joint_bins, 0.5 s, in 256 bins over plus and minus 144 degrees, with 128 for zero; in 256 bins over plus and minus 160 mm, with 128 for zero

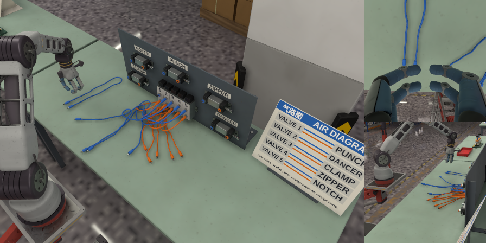R joints -42 39 87 4 58 126, 730 415 126, -9 -1 -100, 7 -100 0, 15, tips 18 -15 131, 18 16 130, -18 16 131, -18 -15 131. Torso joints 402. Base. Camera 278 -740 1089, 50 45 -74, 65 -76 -2

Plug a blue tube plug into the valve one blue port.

126 129 126 129 129 139 30 128 128 128 128 128 128 128 128 128 128 128 128 128 128 128 128
